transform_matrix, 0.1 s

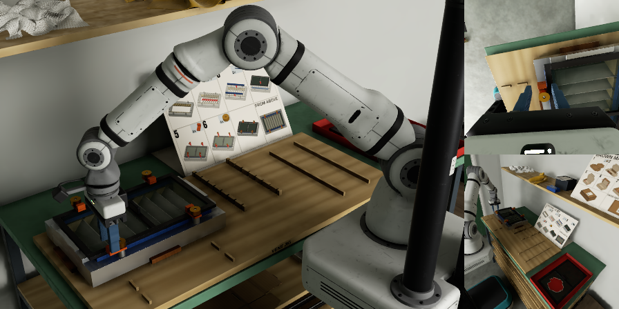R 473 455 112, 1 0 -100, 99 -15 1, 40. Camera -490 947 886, 66 -58 -48, -66 -75 -1
matrix: 0.148 0.989 0.006 0.473 0.989 -0.148 0.002 0.455 0.003 0.005 -1.000 0.112; gripper: 0.040

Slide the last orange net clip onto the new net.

matrix: 0.037 0.999 0.006 0.474 0.999 -0.037 0.003 0.455 0.003 0.006 -1.000 0.099
